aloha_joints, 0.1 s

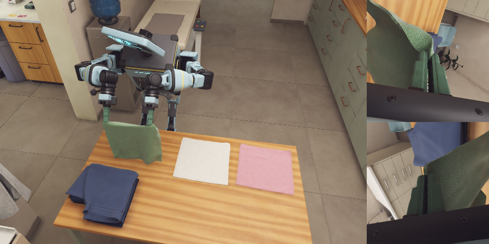R joints 139 14 -80 70 -113 82 -38, 705 -56 1122, 69 6 -72, -72 -5 -69, 3. L joints 143 28 -85 82 -111 84 -32, 688 165 1123, 69 6 -72, 72 6 69, 4. Torso joints 335. Base. Camera 1586 494 2033, -71 -13 -69, -18 98 0
[2.492, 0.493, -1.491, 1.438, -1.940, 1.462, -0.553, 0.04, 2.427, 0.244, -1.397, 1.227, -1.975, 1.423, -0.658, 0.02, 0.335, 0.000, 0.000, 0.000]

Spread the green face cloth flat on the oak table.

[2.465, 0.497, -1.497, 1.382, -1.989, 1.373, -0.621, 0.00, 2.418, 0.202, -1.423, 1.165, -2.041, 1.373, -0.633, 0.00, 0.335, 0.000, 0.000, 0.000]
